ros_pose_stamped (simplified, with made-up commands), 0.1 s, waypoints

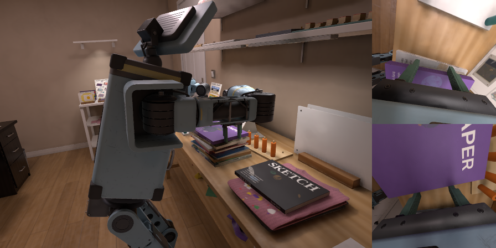R 441 62 124, 0 -5 -100, 100 10 0, 69. L 412 360 125, -1 4 -100, 100 10 0, 70. Base. Camera -58 -809 535, 27 91 -31, 95 -31 -7
right_pose: {position: {x: 0.4415, y: 0.0619, z: 0.1244}, orientation: {x: 0.671, y: 0.741, z: -0.017, w: 0.016}}
right_gripper: {position: 0.0693}
left_pose: {position: {x: 0.4117, y: 0.3604, z: 0.1246}, orientation: {x: -0.671, y: -0.741, z: -0.013, w: 0.016}}
left_gripper: {position: 0.0704}
base: {forward: 0.0000, left: 0.0000, turn_left: 0.000}

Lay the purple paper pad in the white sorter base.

right_pose: {position: {x: 0.4402, y: 0.0717, z: 0.1334}, orientation: {x: 0.669, y: 0.744, z: -0.008, w: 0.007}}
right_gripper: {position: 0.0699}
left_pose: {position: {x: 0.4129, y: 0.3506, z: 0.1336}, orientation: {x: -0.677, y: -0.736, z: -0.006, w: 0.008}}
left_gripper: {position: 0.0705}
base: {forward: -0.0001, left: -0.0005, turn_left: -0.001}
